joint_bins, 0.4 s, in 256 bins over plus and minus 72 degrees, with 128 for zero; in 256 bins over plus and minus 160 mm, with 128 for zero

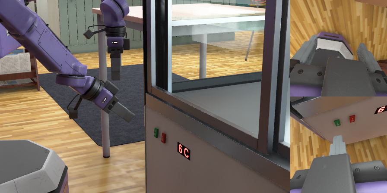R joints 120 63 19 126 -13 34 -81, 496 -251 483, 71 26 -66, 32 -95 -3, 0. L joints 109 9 64 92 87 80 -128, 457 -33 563, 0 0 -100, 0 -100 0, 94. Torso joints 390. Camera 521 -1460 870, 2 96 -26, 100 -2 -1

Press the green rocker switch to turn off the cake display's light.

81 117 160 100 79 133 160 0 128 128 128 128 128 128 128 255 128
